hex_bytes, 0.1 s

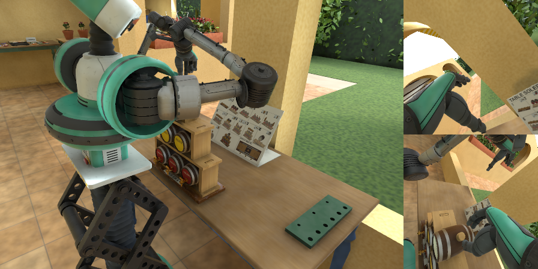R -71 262 1009, -1 100 0, 10 0 100, 35, tips 15 22 124, 24 72 125, 7 72 125, -10 40 66, -21 39 60. L -48 160 1348, 35 82 45, -62 56 -55, 96, tips 15 14 122, 21 -107 124, 4 -107 125, -12 -108 121, -28 -106 101. Base. Camera 712, 1 44 90, 100 -2 0

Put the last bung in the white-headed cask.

8017FC766800800800A05800800800800800800800800800800800800800800800800800800800800800005800800800800800800800800800800800800800800800800800800
